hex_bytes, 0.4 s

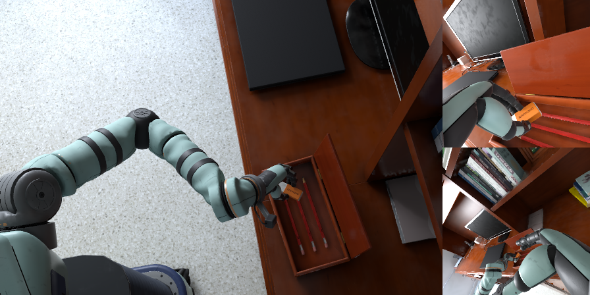R -74 852 -63, -33 9 94, 89 37 28, 81, tips 13 -10 103, 18 89 104, 3 90 105. L 28 1150 291, 36 92 -14, -47 6 -88, 19, tips 14 -24 104, 17 -55 105, 4 -56 105. Camera 1229, -10 94 32, 99 11 0

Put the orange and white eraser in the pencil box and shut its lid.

80080080080080080000080080080080080080080080080078580C9CA7FE75080AF4D7F37FA7F9800800800800800800
